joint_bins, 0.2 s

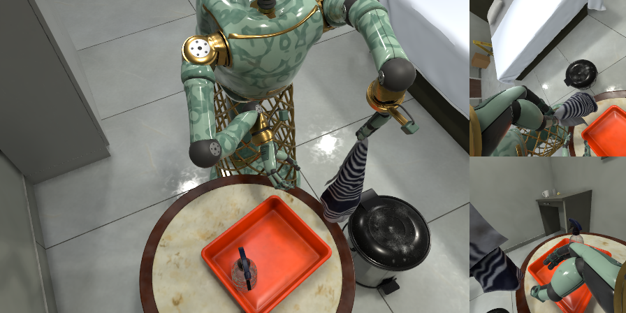R joints 70 24 51 138 -6 109 14, 333 -54 704, 55 60 -58, 67 -73 -12, 42, tips 12 12 105, 18 67 106, 4 67 106. L joints 136 -18 10 43 1 -106 123, 415 47 928, -5 -45 -89, 31 -86 42, 0, tips 14 -34 105, 17 -43 106, 4 -38 106. Torso joints 526. Camera 768 -386 1607, -52 20 -83, 42 91 -4

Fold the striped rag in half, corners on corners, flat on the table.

121 119 137 121 136 134 131 134 128 128 128 128 128 128 128 128 128 130 129 123 131 142 128 166 0 128 128 128 128 128 128 128 128 128 128
